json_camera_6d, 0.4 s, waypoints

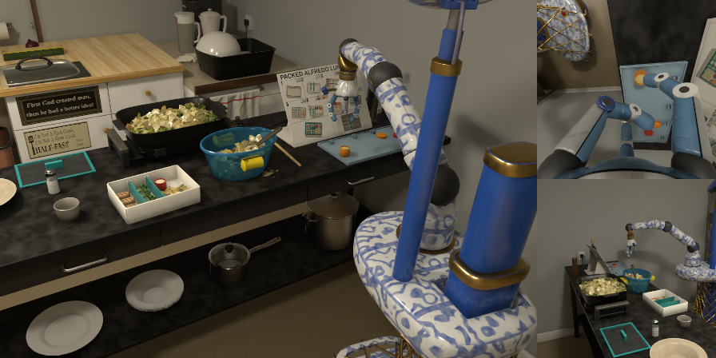R 274 -218 1765, -2 91 42, 10 -42 90, 51, tips 0 28 103, 31 18 147, -31 18 147. Base. Camera 1690, 2 -87 -50
{"arm": {"position": [0.274, -0.218, 1.765], "rotation": [-0.995, -0.060, 0.081, 0.098, -0.416, 0.904], "gripper": 0.051, "thumb": [0.000, 0.028, 0.103], "index": [0.031, 0.018, 0.147], "middle": [-0.031, 0.018, 0.147]}, "base": [0.000, 0.000, 0.000]}

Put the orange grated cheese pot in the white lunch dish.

{"arm": {"position": [0.278, -0.206, 1.785], "rotation": [-0.890, 0.209, -0.405, -0.455, -0.344, 0.822], "gripper": 0.051, "thumb": [0.000, 0.029, 0.102], "index": [0.031, 0.017, 0.147], "middle": [-0.031, 0.018, 0.147]}, "base": [0.000, 0.000, 0.000]}
